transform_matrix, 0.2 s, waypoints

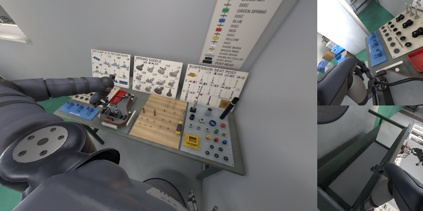R 229 -164 702, 95 -2 -30, -5 98 -22, 96, tips 15 -12 123, 21 106 124, 4 106 125, -13 107 122, -28 104 102. L 317 591 925, 0 0 -100, 43 -90 0, 0, tips 18 -35 106, 19 -55 108, 6 -45 63, -10 -42 56, -22 -42 51. Head 32 49. Camera 117 40 1448, 56 35 -75, 52 -85 0
right matrix: -0.295 -0.047 0.954 0.229 -0.220 0.975 -0.020 -0.164 -0.930 -0.216 -0.298 0.702; gripper: 0.096; thumb: 0.015 -0.012 0.123; index: 0.021 0.106 0.124; middle: 0.004 0.106 0.125; ring: -0.013 0.107 0.122; little: -0.028 0.104 0.102
left matrix: 0.901 0.433 0.000 0.317 0.433 -0.901 -0.002 0.591 -0.001 0.002 -1.000 0.925; gripper: 0.000; thumb: 0.018 -0.035 0.106; index: 0.019 -0.055 0.108; middle: 0.006 -0.045 0.063; ring: -0.010 -0.042 0.056; little: -0.022 -0.042 0.051
head: 0.551 0.849

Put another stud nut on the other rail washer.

right matrix: -0.295 -0.046 0.954 0.229 -0.221 0.975 -0.021 -0.164 -0.930 -0.217 -0.298 0.702
left matrix: 0.999 0.037 -0.001 0.318 0.037 -0.999 -0.002 0.593 -0.001 0.002 -1.000 0.924; thumb: 0.019 -0.039 0.105; index: 0.020 -0.050 0.106; ring: -0.010 -0.043 0.056; little: -0.021 -0.042 0.050
